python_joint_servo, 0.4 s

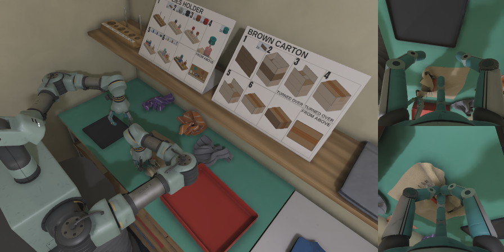R joints 91 12 -99 109 -131 101 138, 434 7 61, 13 -3 -99, -33 94 -8, 0, tips 0 -9 142, 7 2 142, -6 4 141. L joints 90 50 -87 102 -127 114 55, 497 277 119, 0 0 -100, 76 65 0, 70, tips 0 42 147, 37 -21 147, -37 -21 146. Torso joints 293. Base. Camera 47 -579 1043, 53 46 -71, 70 -71 6
right.servo_j([1.594, 0.206, -1.734, 1.910, -2.284, 1.765, 2.406])
right.gripper.move(0.000)
right.move_thumb(0.000, -0.009, 0.142)
right.move_index(0.007, 0.002, 0.142)
right.move_middle(-0.006, 0.004, 0.141)
left.servo_j([1.576, 0.870, -1.510, 1.782, -2.217, 1.995, 0.960])
left.gripper.move(0.070)
left.move_thumb(0.000, 0.042, 0.147)
left.move_index(0.037, -0.021, 0.147)
left.move_middle(-0.037, -0.021, 0.146)
torso.move(0.293)
base.move(0.000, 0.000, 0.000)

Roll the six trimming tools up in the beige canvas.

right.servo_j([1.604, 0.262, -1.694, 1.814, -2.140, 1.767, 2.236])
right.gripper.move(0.026)
right.move_thumb(0.000, 0.013, 0.126)
right.move_index(-0.022, -0.012, 0.115)
right.move_middle(0.022, -0.013, 0.115)
left.move_index(0.038, -0.021, 0.147)
left.move_middle(-0.038, -0.022, 0.147)
